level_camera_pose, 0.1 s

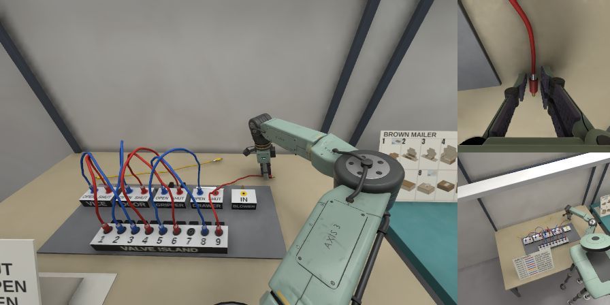R 170 493 539, 21 98 -4, 19 0 98, 23. Base. Camera 515, 0 57 82, 100 0 0
R542623385521598496519500598023 B500500500

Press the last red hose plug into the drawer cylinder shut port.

R542624385520598496519500598023
